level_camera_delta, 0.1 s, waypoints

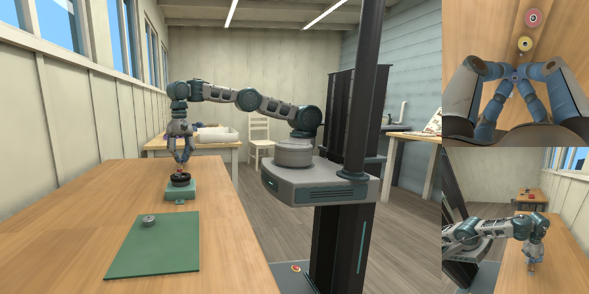R -162 206 796, 0 100 0, -91 0 40, 15, tips 0 -18 157, 17 0 157, 0 17 157, -18 0 157. Base. Camera 250, 0 20 98, 100 1 0

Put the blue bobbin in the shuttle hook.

R507454460500500500485t500505498i491500496m500491496r509500496 B500500500
